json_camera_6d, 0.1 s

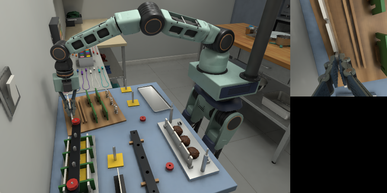R -334 67 882, -7 86 51, 91 -15 39, 5. Base. Camera 586, 1 -85 -53
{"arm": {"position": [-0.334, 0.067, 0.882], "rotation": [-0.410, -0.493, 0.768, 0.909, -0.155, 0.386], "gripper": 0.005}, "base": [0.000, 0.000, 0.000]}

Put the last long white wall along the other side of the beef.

{"arm": {"position": [-0.334, 0.064, 0.880], "rotation": [-0.409, -0.493, 0.768, 0.910, -0.154, 0.386], "gripper": 0.000}, "base": [0.000, 0.000, 0.000]}
